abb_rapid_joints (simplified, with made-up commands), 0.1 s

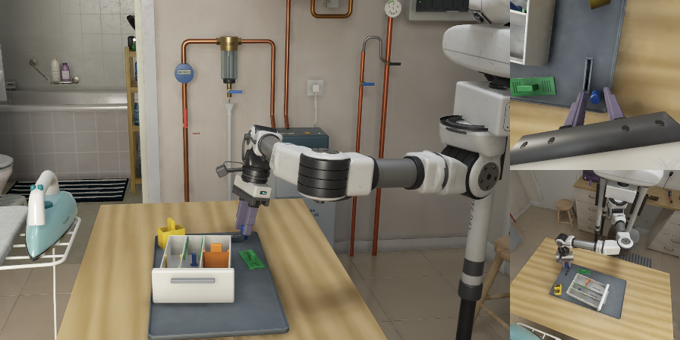R joints -24 96 92 109 98 90 74, 694 -226 34, 21 7 -97, 35 -94 0, 32. Torso joints 575. Camera 850 1208 604, -12 -95 -28, -99 12 1
MoveAbsJ [-24.0,95.6,91.6,109.4,97.7,89.9,74.2], v10, fine, tool0;
g_MoveTo 32.1;
Set_torso [574.8];

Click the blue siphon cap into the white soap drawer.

MoveAbsJ [-24.0,95.7,91.5,109.4,97.7,90.0,74.2], v10, fine, tool0;
g_MoveTo 8.1;
